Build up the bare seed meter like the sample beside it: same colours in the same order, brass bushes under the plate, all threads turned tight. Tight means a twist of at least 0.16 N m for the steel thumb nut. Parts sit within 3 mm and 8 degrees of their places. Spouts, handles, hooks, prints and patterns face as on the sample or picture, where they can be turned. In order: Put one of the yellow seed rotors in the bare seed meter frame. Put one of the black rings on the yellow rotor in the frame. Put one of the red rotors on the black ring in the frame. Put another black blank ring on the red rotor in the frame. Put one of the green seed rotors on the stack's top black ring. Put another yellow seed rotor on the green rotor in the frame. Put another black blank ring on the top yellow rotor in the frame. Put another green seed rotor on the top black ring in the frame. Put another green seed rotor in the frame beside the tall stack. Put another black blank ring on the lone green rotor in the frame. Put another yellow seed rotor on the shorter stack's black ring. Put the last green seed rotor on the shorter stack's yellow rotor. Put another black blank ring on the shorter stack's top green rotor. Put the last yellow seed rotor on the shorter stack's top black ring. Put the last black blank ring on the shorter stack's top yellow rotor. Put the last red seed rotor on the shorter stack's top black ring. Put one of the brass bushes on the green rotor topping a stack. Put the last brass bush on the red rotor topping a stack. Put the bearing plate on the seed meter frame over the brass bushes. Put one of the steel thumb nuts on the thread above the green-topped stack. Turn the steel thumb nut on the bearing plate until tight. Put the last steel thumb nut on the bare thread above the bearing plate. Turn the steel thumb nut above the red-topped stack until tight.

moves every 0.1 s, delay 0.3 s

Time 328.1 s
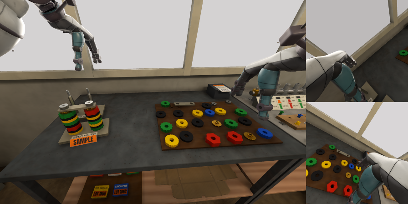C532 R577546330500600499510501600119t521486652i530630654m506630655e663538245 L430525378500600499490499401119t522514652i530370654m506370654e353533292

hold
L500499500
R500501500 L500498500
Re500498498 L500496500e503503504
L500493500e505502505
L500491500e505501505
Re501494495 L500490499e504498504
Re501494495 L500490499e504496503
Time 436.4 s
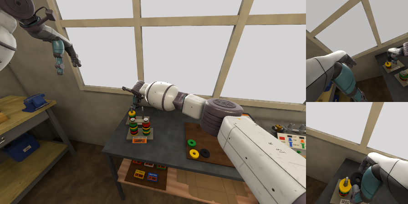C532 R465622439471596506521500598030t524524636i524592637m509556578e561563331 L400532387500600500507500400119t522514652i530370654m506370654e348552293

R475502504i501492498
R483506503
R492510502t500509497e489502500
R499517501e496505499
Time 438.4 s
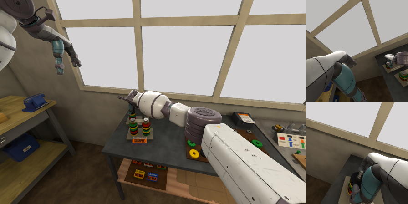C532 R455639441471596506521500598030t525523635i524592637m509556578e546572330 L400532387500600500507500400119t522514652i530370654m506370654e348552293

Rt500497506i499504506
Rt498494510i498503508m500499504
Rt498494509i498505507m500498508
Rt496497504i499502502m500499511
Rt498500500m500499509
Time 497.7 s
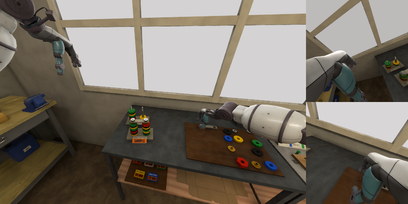C532 R585640406470595504513500599034t523521639i523596640m509555593e650560279 L400532387500600500507500400119t522514652i530370654m506370654e348552293

R555507479500505499500
R555508479499505499500e514496471
R555506480500504500500e512494473
R555506480500504500500
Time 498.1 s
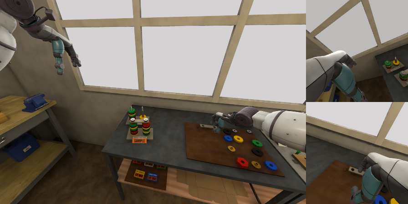C532 R610643397470595506519500598034t523521639i523596640m509555593e658559265 L400532387500600500507500400119t522514652i530370654m506370654e348552293

R555507479500504500500
R555507479499504500500
R556507480500504500500
R555506481500504499500
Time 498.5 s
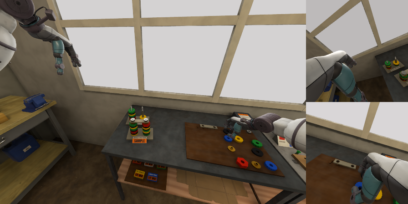C532 R630645390471595507525500597034t523521639i523596640m509555593e663558253 L400532387500600500507500400119t522514652i530370654m506370654e348552293

R555507479500505499500e506496481
R552506480500505500500
R549505482500504500500
R539505485500503499500
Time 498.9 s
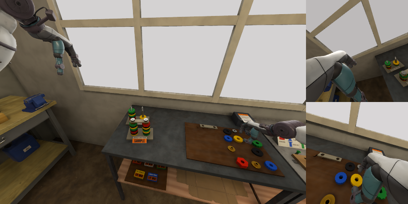C532 R655648381472596509531500595034t523521639i523596640m509555593e666558244 L400532387500600500507500400119t522514652i530370654m506370654e348552293

R527504490
R515502495500501500500
R507501498
hold
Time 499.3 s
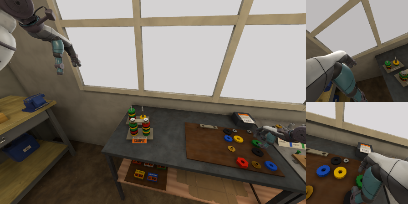C532 R673650374472596511536500593034t523521639i523596640m509555593e668557237 L400532387500600500507500400119t522514652i530370654m506370654e348552293

R500500500
hold
hold
R504505505
R507511510
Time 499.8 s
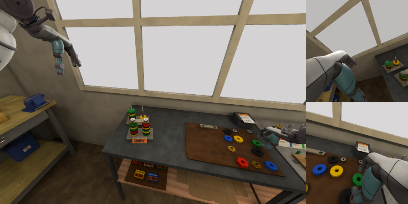C532 R676650373472595511536500593034t523521639i523596640m509555593e668557236 L400532387500600500507500400119t522514652i530370654m506370654e348552293

R508516512
R507516510
R504515506500501499500
R502512503
R501508500
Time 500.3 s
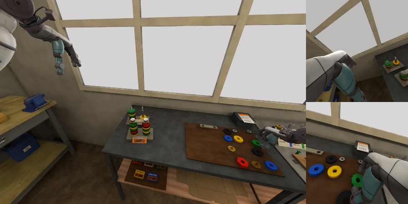C532 R678654376472595511536500593034t523521639i523596640m509555593e667560241 L400532387500600500507500400119t522514652i530370654m506370654e348552293

hold
hold
Rt501502496i501498497
Rt501505495i502495495
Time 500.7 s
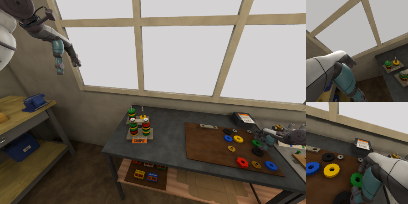C532 R679659377473596511537500593034t523521639i523596640m509555593e666562244 L400532387500600500507500400119t522514652i530370654m506370654e348552293

Ri501495495
Rt500504498i501496498
Rt499498502i499501500
Rt499502501i500496499m500500498
Rt500507500i501492498m500499496
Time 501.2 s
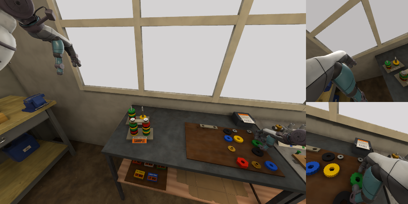C532 R679659377473596511537500593028t524524634i525592636m509555593e666562244 L400532387500600500507500400119t522514652i530370654m506370654e348552293

Rt501511498i502489496
Rm500500496
Rt501512495i502488496m500500496
Rm500500496
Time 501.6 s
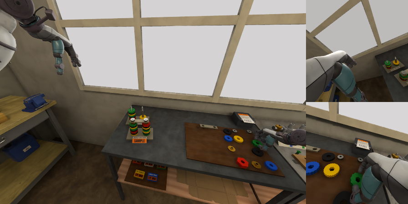C532 R679659377473596511537500593028t524524636i524591636m509554590e666562244 L400532387500600500507500400119t522514652i530370654m506370654e348552293

R499499501m500500496
Rm500500496
R500499500
Rm500500496
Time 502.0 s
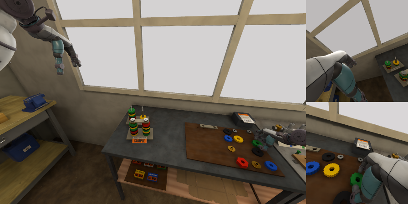C532 R679659377473596511537500593029t524524635i525591636m509554586e666562244 L400532387500600500507500400119t522514652i530370654m506370654e348552293

hold
hold
R499493500m500502498
R497486501
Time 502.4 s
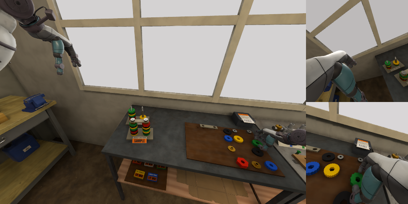C532 R679659377473596511537500593029t524524635i525591636m509554581e666562244 L400532387500600500507500400119t522514652i530370654m506370654e348552293

R486478505e502488498
R473477508e502487501
R458479513500499500500e500489504
R449485516499498500500e498494509
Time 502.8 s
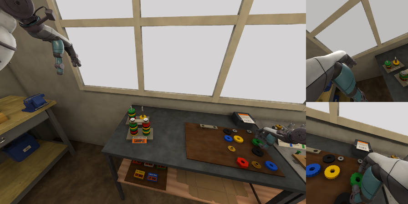C532 R678655377473596511537500593030t524524635i525591636m509556579e666561243 L400532387500600500507500400119t522514652i530370654m506370654e348552293

R444488519e496496513
R444491518500498500500e496498516
R443491518e495499517
R444490517e494500519
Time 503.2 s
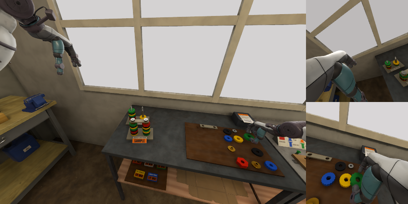C532 R661647383473596510535500593030t524524635i525591636m509556578e666557244 L400532387500600500507500400119t522514652i530370654m506370654e348552293

R443488518500499501500e492500522
R444490518500498501500e491500524
R443491518e490501526
R443491518500498500500e489502527
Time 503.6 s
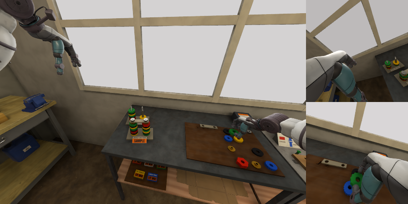C532 R641644389473596510534500594030t524524635i525591636m509556578e664556251 L400532387500600500507500400119t522514652i530370654m506370654e348552293

R444490518e487502528
R443490518500498500500e485502530
R443490518e483501531
R443491517500498500500e482502532
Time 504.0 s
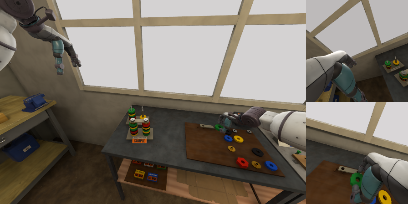C532 R615640397472596509532500595030t524524635i525591636m509556578e660556261 L400532387500600500507500400119t522514652i530370654m506370654e348552293

R444490518e480501532
R444491518500499500500e478502533
R444489518500499500500e476501534
R444491518e475501534
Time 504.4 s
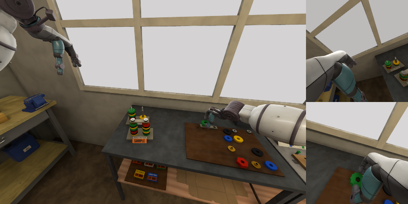C532 R595637404472596509530500595030t524524635i525591636m509556578e654557273 L400532387500600500507500400119t522514652i530370654m506370654e348552293

R444491518500498500500e473501534
R443489518e470500534
R443489517e468499533
R443490517501499500500e466499533
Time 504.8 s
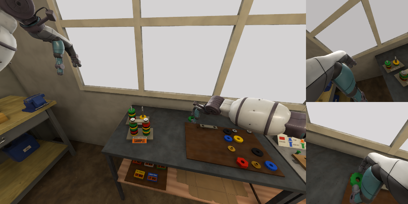C532 R570632412472596508528500596030t524524635i525591636m509556578e645558287 L400532387500600500507500400119t522514652i530370654m506370654e348552293

R444491518501498500500e465500532
R444490518e463499531
R444490518500499500500e460498530
R443490518500499500500e458498529
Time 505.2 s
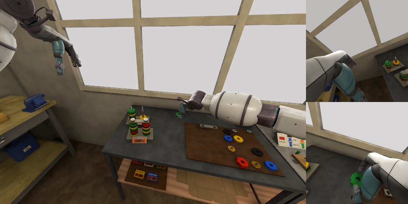C532 R547628419472596508526500596030t524524635i525591636m509556578e632558301 L400532387500600500507500400119t522514652i530370654m506370654e348552293

R443490517e456498528
R443491517501498500500e455498526
R444490518e453497524
R445492517e451498523
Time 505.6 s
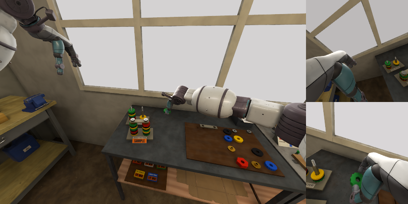C532 R524624427471596507525501597030t524524635i525591636m509556578e616557313 L400532387500600500507500400119t522514652i530370654m506370654e348552293

R447495516500499500500e452500520
R452496515e455501516
R465496511501499500500e467500511
R478497506
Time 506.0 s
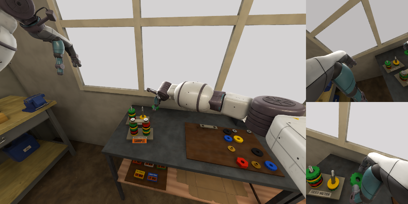C532 R501621434471596506523501597030t524524635i525591636m509556578e597556323 L400532387500600500507500400119t522514652i530370654m506370654e348552293

R491500503
hold
R501499501
hold
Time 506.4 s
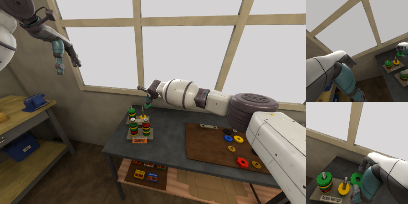C532 R488620437472596506521500598030t524524635i525591636m509556578e583556328 L400532387500600500507500400119t522514652i530370654m506370654e348552293

R499500500
hold
hold
hold
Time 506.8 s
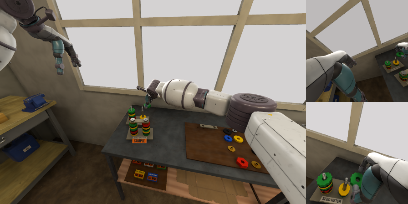C532 R488620438471596506522500598030t524524635i525591636m509556578e582556328 L400532387500600500507500400119t522514652i530370654m506370654e348552293

R491500502
R481501504
R473502505t500511497i501489496
R476504505i501490496
R484508503t500510497e482502503
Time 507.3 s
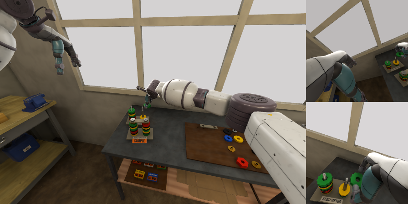C532 R487620438471596507522500598030t524524635i525591636m509556578e581556329 L400532387500600500507500400119t522514652i530370654m506370654e348552293

R494514501e491504501
R501519501e496508500
R502525500500501500500e497513499
R500523500e497512499
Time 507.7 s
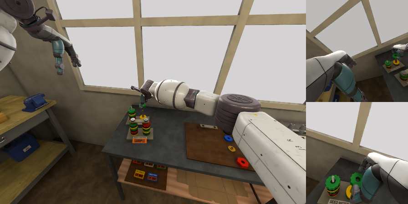C532 R478622440471596506521500598030t524524635i525591635m509556578e572558330 L400532387500600500507500400119t522514652i530370654m506370654e349552293

R499519500e497510499
R499520500e497510499
R500521500
R500526499
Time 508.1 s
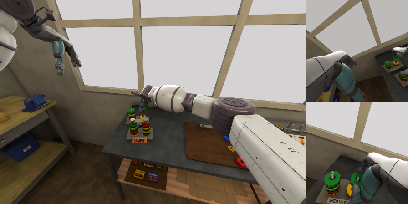C532 R478630440472596506522500597030t524524635i525591635m509556578e570562330 L400532387500600500507500400119t522514652i530370654m506370654e348552293

R500530500
R500529500
R500522500
R500511500
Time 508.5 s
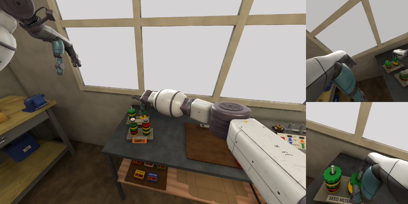C532 R478639440472596506522500597030t524524635i525591635m509556578e569566330 L400532387500600500507500400119t522514652i530370654m506370654e348552293

hold
hold
hold
R500501500
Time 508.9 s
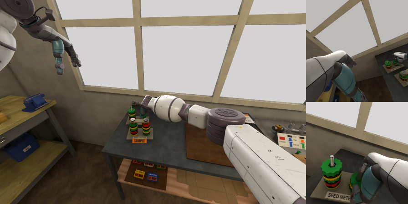C532 R478648440472596506522500597030t524524635i525591635m509556578e567572329 L400532387500600500507500400119t522514652i530370654m506370654e348552293

hold
Rt500507498i501492498
Rt500503499i500497499
Rt500500501i500501500
Rt500499502
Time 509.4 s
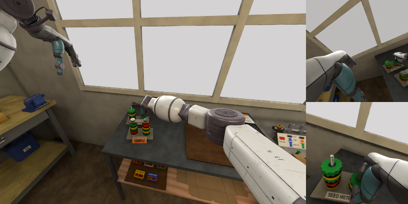C532 R478648440472596507522500597030t524524635i525591635m509556578e567572329 L400532387500600500507500400119t522514652i530370654m506370654e348552293

Rt499499502i500501500
Rt498499502i500502501
Rt500496506i499504505
Rt500492511i498503509m500499504
Rt496495508i498503507m500498509
Rt498498503i499503505m500498509
Rt499501498m500499509
Rt501501498m500500506
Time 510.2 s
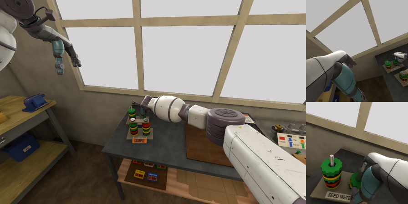C532 R478648440472596507522500597038t523517645i523596642m509555580e567572329 L400532387500600500507500400119t522514652i530370654m506370654e348552293

Rt501500499
Rm500501502
hold
hold
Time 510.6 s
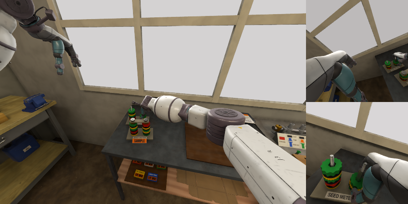C532 R478648440472596507522500597039t522517644i522599645m509554591e567572329 L400532387500600500507500400119t522514652i530370654m506370654e348552293

R500491500e502491502
R500480500
R500463500
R500453499e509475503
R502444499e511469503
R506443497t501502497i501498497e515469501
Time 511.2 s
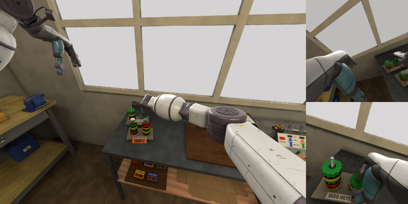C532 R478645440472596507522500597039t522517645i522599645m509555592e568569329 L400532387500600500507500400119t522514652i530370654m506370654e348552293

R522457490499501500500t501504498i500497500e530477496
R540474483499503500500t501512498i501488498m500500498e546484491
R553489478499504500500t500502496i500498497m500500501e556491486
R557495477500504500500t500505499i501494498m500500499e557495482
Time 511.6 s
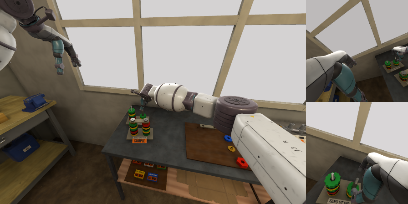C532 R478627440472596507523499597039t522517644i522599645m509555592e572558330 L400532387500600500507500400119t522514652i530370654m506370654e348552293

R557500477499504500500t501511498i502490497m500500496e555498479
R555505476499504500500t500497500i499503500m500500501e552500478
R554510475499504500500t500502499i500499499m500500499e550502476
R554511476499504500500t500490498i499510499m500500503e547503474
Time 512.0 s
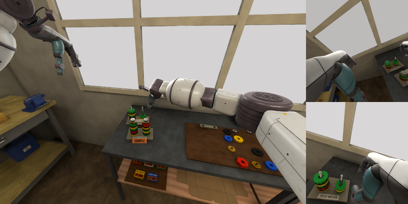C532 R497616432472596509527499596029t523524640i524592642m509555592e592554325 L400532387500600500507500400119t522514652i530370654m506370654e348552293

R555511477499504500500e545503472
R555513477499504500500e543504471
R555514476499504500500t500498500e541504470
R554512477499504500500e539503468
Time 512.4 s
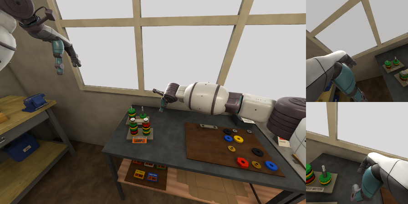C532 R519619422472596510533499594026t523526640i524590641m509555591e613554315 L400532387500600500507500400119t522514652i530370654m506370654e348552293

R553512477499504500500e537502467
R553514476499504500500e535503466
R554513476500504500500e534503464
R554512477500505500500e532502463
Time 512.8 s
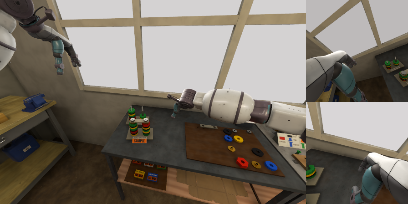C532 R541623413473596512538500592034t523521639i523595640m509555592e630555303 L400532387500600500507500400119t522514652i530370654m506370654e348552293

R554512477500505500500e530501463
R553514477499504500500e528501463
R553513477499504500500e526501462
R553512477500504500500e524500461
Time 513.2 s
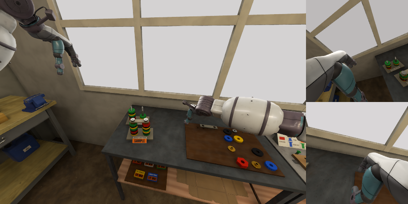C532 R562629403474596513544500590034t523521639i523596640m509555592e644557288 L400532387500600500507500400119t522514652i530370654m506370654e348552293

R554511477500504500500e523499460
R554513476500504500500e521499461
R554513477499505500500e519499461
R553513477499505500500e516499463
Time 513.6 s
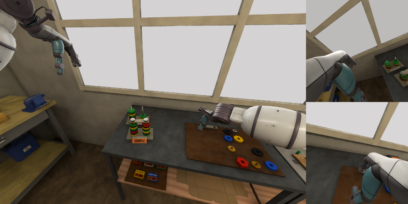C532 R584634394474596515549500587034t523521639i523596640m509555592e654557273 L400532387500600500507500400119t522514652i530370654m506370654e348552293

R553511477500504500500e515497462
R554513476500504500500e513497464
R554512476500504500500e512497464
R553512477500504500500e510497466
